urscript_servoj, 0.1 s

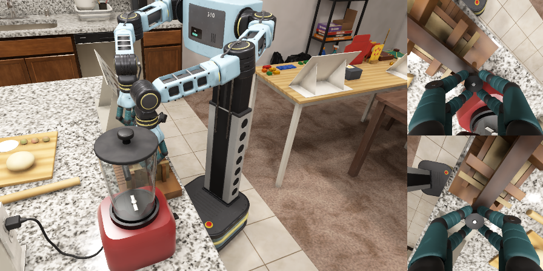R joints 82 -3 -94 54 -94 83 -134, 529 43 163, -1 0 -100, 98 19 -1, 7, tips 19 -12 130, 19 11 130, -19 12 130, -19 -13 131. L joints 84 27 -96 47 -88 80 128, 618 259 164, -1 0 -100, -30 95 0, 16, tips 19 13 131, 19 -19 131, -19 -11 130, -19 10 130. Torso joints 892. Base. Camera 1022 826 729, -62 -55 -56, -69 73 5
servoj([1.4287, -0.0497, -1.6331, 0.9352, -1.6476, 1.4485, -2.3340]) # right
rq_move(239) # right
set_thumb([0.019, -0.012, 0.130]) # right
set_index([0.019, 0.011, 0.130]) # right
set_middle([-0.019, 0.012, 0.130]) # right
set_ring([-0.019, -0.013, 0.131]) # right
servoj([1.4690, 0.4744, -1.6737, 0.8225, -1.5301, 1.4030, 2.2293]) # left
rq_move(219) # left
set_thumb([0.019, 0.013, 0.131]) # left
set_index([0.019, -0.019, 0.131]) # left
set_middle([-0.019, -0.011, 0.130]) # left
set_ring([-0.019, 0.010, 0.130]) # left
set_torso([0.892])
set_base([0.000, 0.000, 0.0000])

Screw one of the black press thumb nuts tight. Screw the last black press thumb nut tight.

servoj([1.4252, -0.0564, -1.6257, 0.9254, -1.6561, 1.4549, -1.7095]) # right
rq_move(255) # right
set_thumb([0.019, -0.008, 0.129]) # right
set_index([0.019, 0.005, 0.127]) # right
set_middle([-0.019, 0.006, 0.128]) # right
set_ring([-0.019, -0.003, 0.128]) # right
servoj([1.4665, 0.4746, -1.6675, 0.8227, -1.5391, 1.4086, 1.6196]) # left
rq_move(255) # left
set_thumb([0.019, 0.009, 0.129]) # left
set_index([0.019, -0.008, 0.128]) # left
set_middle([-0.019, -0.006, 0.128]) # left
set_ring([-0.019, 0.007, 0.129]) # left
